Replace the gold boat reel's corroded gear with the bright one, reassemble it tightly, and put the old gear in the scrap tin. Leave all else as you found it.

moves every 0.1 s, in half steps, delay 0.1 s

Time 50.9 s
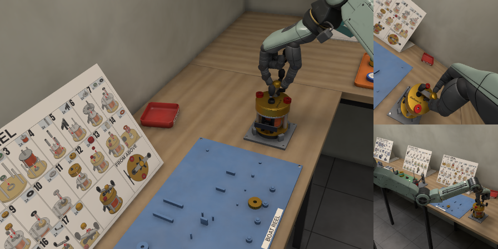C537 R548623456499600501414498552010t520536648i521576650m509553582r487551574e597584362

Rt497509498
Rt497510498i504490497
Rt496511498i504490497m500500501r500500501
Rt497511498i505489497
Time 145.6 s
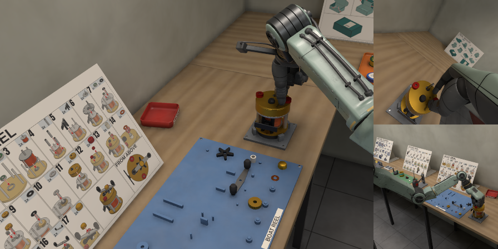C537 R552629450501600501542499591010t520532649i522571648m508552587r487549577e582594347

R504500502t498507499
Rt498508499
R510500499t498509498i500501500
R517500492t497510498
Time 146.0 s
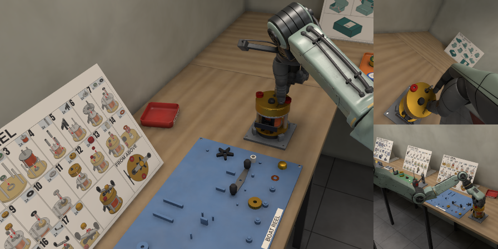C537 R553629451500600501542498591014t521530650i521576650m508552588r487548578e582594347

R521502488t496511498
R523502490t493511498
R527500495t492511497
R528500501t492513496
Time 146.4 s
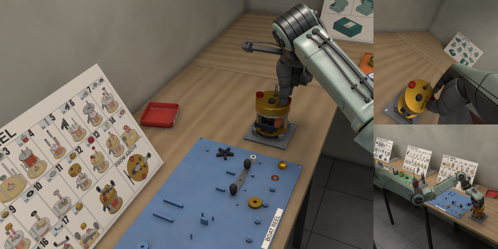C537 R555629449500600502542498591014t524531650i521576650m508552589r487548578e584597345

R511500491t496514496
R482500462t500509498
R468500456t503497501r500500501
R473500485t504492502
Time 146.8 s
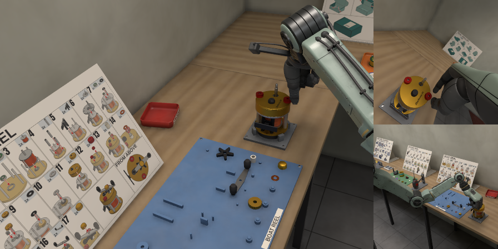C537 R557629445500600502542498591001t516544646i521576650m508552589r487548578e585600342

R477500508t503492502
R477500512i501493499
R473500507i501491499
R474500499i501490498
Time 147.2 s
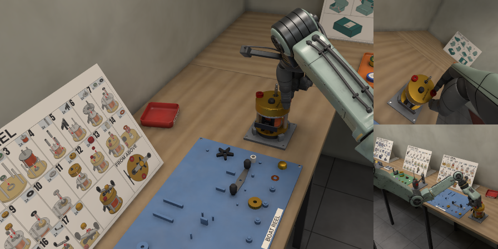C537 R553629444501600502543498590012t519536648i520583651m508552589r487548579e583599342

R491500513i502488497
R520500542i502488497m500500501
R536498544i501493498
R529498515i499502501
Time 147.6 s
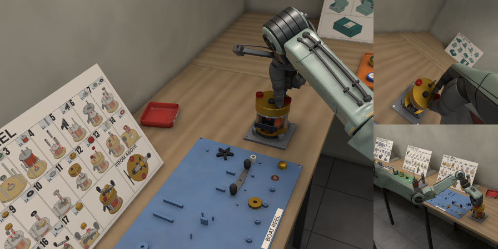C537 R551629448501600502542498591008t519536648i522573649m508552589r487548579e582595345

R523500492i499505502r500500501
R523502490t496507499
R526500497t495508499
R528502501t495510498
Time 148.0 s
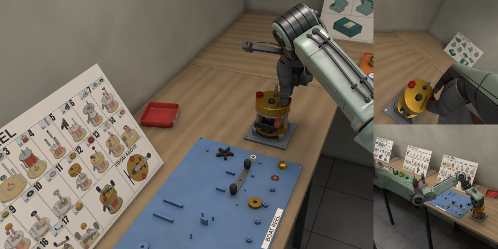C537 R555628449500600502542498591015t523529650i521576650m508552590r487548580e584597345

R511502489t497512498
R482500460t500510498
R466498456t501502500
R471498485t502497501
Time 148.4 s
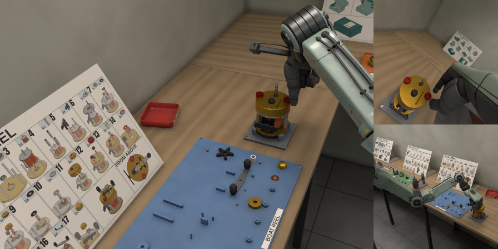C537 R557629445500600502542498591005t518540648i521576650m508552590r487548580e586600342

R479500508t501495501
R477500512t501496500i501493498
R473500507i501492498
R472500499i502490498
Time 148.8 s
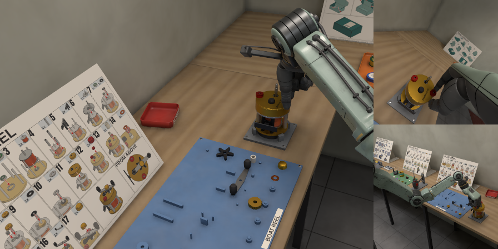C537 R553629444501600502543498590012t519536649i520583651m508552590r487548580e583599342

R491500511i501489497
R520500542i501488497
R536498544
R529498515i500502501
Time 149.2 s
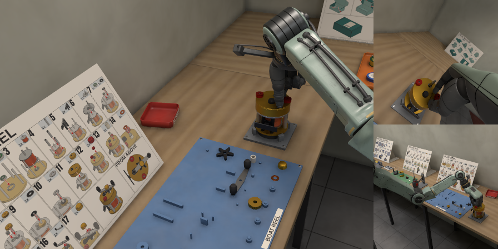C537 R551629448501600502542498591008t519535648i521573649m508552590r487548580e582595346

R523500492i499505502
R523502490t496507499
R526502497t494508499
R528502501t495510499
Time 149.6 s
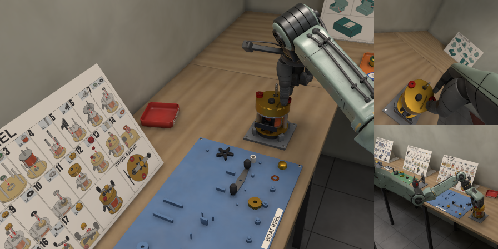C537 R555628449500600502542498591015t523529649i521576650m508552590r487548580e584597345

R511500487t497512498
R482500460t500510498
R466500456t501501500
R471500485t502496501
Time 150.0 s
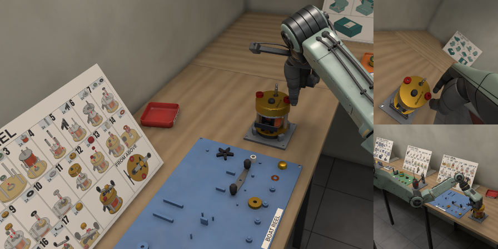C537 R557629445500600502542498591005t518540648i521576650m508552590r487548580e586600342

R479500510
R476500514i501493498
R473500505i501492498
R474500499t500499500i501491498
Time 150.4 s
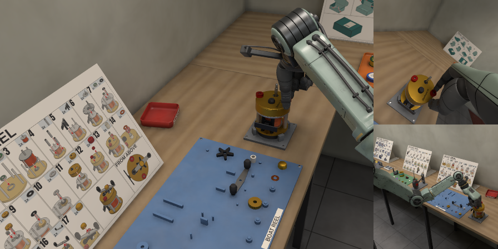C537 R553629444501600502543498590012t519536649i520583651m508552590r487548580e583599342

R492500501i502489498
R525500513i502488498
R537502516i501490498
hold
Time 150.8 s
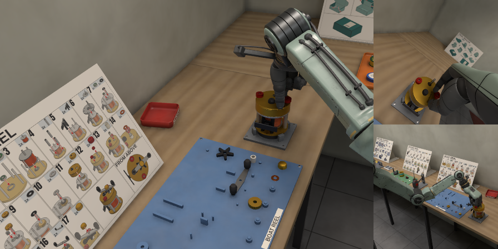C537 R551629446501600502542498591009t519536649i522576650m508552590r487548580e582597343

R508500501
Ri500498499
Ri500499499
Rt500504500i499502501
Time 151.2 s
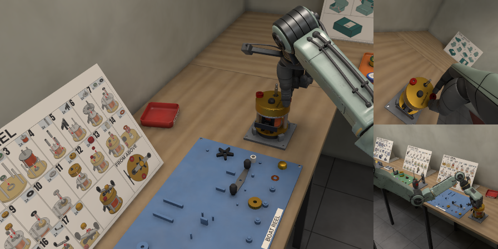C537 R554629447500600502542498591008t520536649i521573649m508552590r487548580e584598344

Rt500506500i499504501
Rt500506500
Rt500504499i500498500m500500499r500500499
Rt501507497i501494498m500500496r500500497
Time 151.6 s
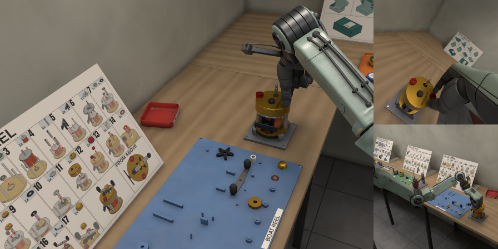C537 R554629447500600502542498591007t519538649i521575650m508552590r487548580e584598344

Rt501507497i501493498r500500496
Rt501509498i501493499m500500496r500500496
Ri501495499m500500496r500500496
Rm500500496r500500497
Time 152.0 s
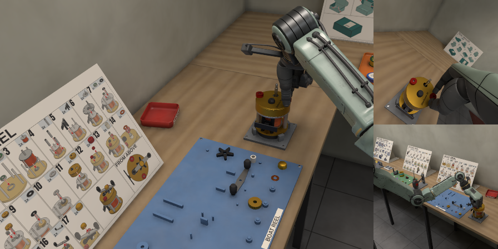C537 R554629447500600502542498591005t520538648i521572649m508552586r487548576e584598344

Rm500500496r500500497
Rm500500496r500501497
hold
Rm500500497r500501497
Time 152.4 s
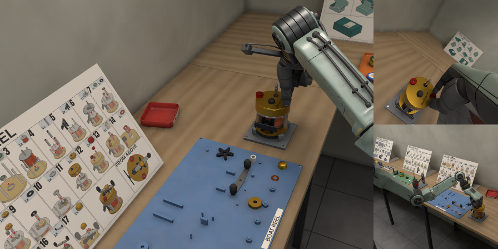C537 R554629447500600502542498591005t520538649i522572650m508553580r487549572e584598344

Rm500501497
Rr499501498
hold
Rm500501499r500502499
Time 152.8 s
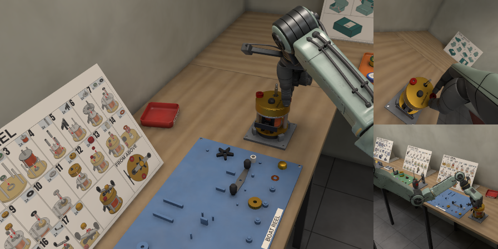C537 R554629447500600502542498591005t520539649i522572650m508554577r486550568e584598344

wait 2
Rt501503499i501497499m500499502r500499502
Rt500496500i500504500m500499503r500498503
Rt500495500i500505500m500499504r500499503
Rm500500503r500499503
Rt501498500i499502500m500500503
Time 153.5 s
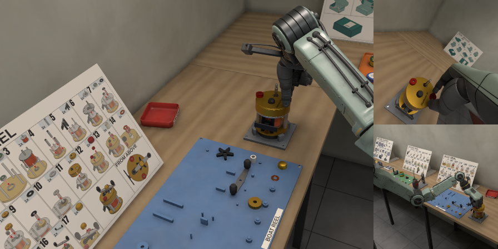C537 R554629447500600502542498591008t520536649i522574649m508553578r487550570e584598344

Rr500500502
Rt501501500i499499500m500500502r500500502
Rt501505500i500495500
Rt501510499i501490499
Rt501512498i502488498m500500501r500500501
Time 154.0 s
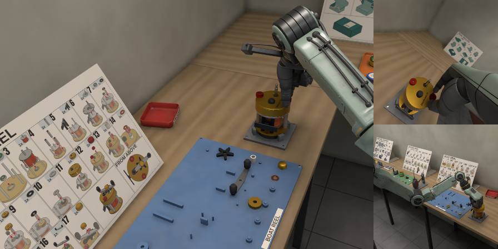C537 R554629447500600502542498591010t521535649i521576650m508553582r487550574e584598344

Rt498510498i501490498
Rt498510498i502491498m500500501
Rt497510498i503491497
Rt496511498i504491497
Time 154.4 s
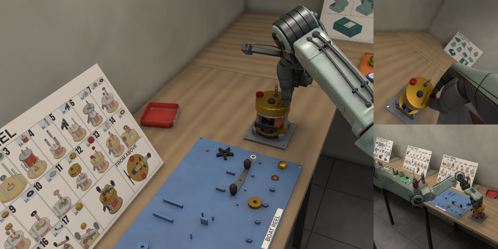C537 R554629447500600502542498591005t520538649i521571650m508553583r487550575e584598344

Rt496512498i505490497m500500501r500500501
Rt496513498i505490497
Rt497514498i504489497
Rt499514498i502489497
